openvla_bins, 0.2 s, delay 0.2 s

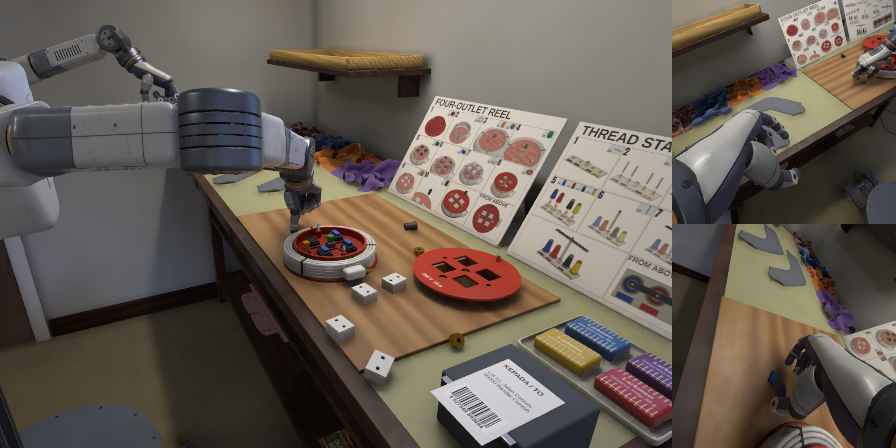R -89 0 1019, 0 91 42, 4 -42 90, 17, tips 17 24 106, 17 70 108, 7 43 74, -10 40 66, -22 39 59. L -481 -317 1238, 10 99 3, -95 11 -30, 27, tips 15 -14 124, 21 -77 125, 6 -34 76, -9 -32 67, -20 -34 61. Base. Camera 1225, 0 -92 -39

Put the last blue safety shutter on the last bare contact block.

128 131 129 128 128 128 46 128 128 128 128 128 128 128 128 128 128 128 128 128 128 128 128 128 128 128 128 128 71 128 128 128 128 128 128 128 128 128 128 128 128 128 128 128 128 128 128
